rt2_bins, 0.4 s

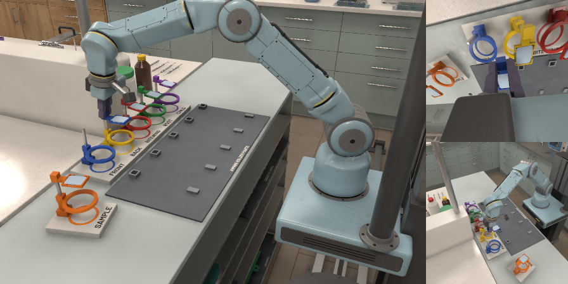R 666 219 1057, 17 1 -98, 3 -100 0, 15. Camera 20 972 1529, 34 -79 -51, -92 -39 -2

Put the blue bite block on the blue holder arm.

0 153 151 130 128 127 121 255
